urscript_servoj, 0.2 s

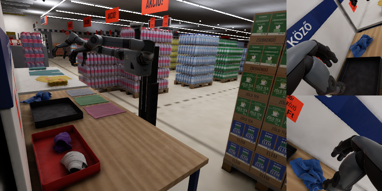R joints 70 76 -50 99 65 -66 44, 697 -297 405, 20 -1 -98, 98 -1 20, 60, tips 17 9 124, 27 85 125, 6 86 125, -16 85 121. L joints 92 79 -75 105 107 -42 1, 646 140 393, 18 -19 -97, -68 69 -26, 50, tips 17 -13 124, 27 -80 125, 6 -80 125, -16 -80 121. Torso joints 674. Base. Camera 971 1410 537, -56 -78 -29, -82 57 4
servoj([1.2178, 1.3288, -0.8719, 1.7332, 1.1312, -1.1569, 0.7618]) # right
rq_move(96) # right
set_thumb([0.017, 0.009, 0.124]) # right
set_index([0.027, 0.085, 0.125]) # right
set_middle([0.006, 0.086, 0.125]) # right
set_ring([-0.016, 0.085, 0.121]) # right
servoj([1.6139, 1.3743, -1.3171, 1.8284, 1.8739, -0.7252, 0.0147]) # left
rq_move(121) # left
set_thumb([0.017, -0.013, 0.124]) # left
set_index([0.027, -0.080, 0.125]) # left
set_middle([0.006, -0.080, 0.125]) # left
set_ring([-0.016, -0.080, 0.121]) # left
set_torso([0.674])
set_base([0.000, 0.000, 0.0000])

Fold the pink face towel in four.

servoj([1.2165, 1.3303, -0.8711, 1.7333, 1.1323, -1.1550, 0.7610]) # right
set_thumb([0.017, 0.008, 0.124]) # right
set_index([0.027, 0.084, 0.125]) # right
set_ring([-0.016, 0.086, 0.121]) # right
servoj([1.6152, 1.3730, -1.3180, 1.8286, 1.8717, -0.7258, 0.0170]) # left
rq_move(122) # left
set_thumb([0.017, -0.014, 0.124]) # left
set_base([0.000, 0.000, 0.0233])
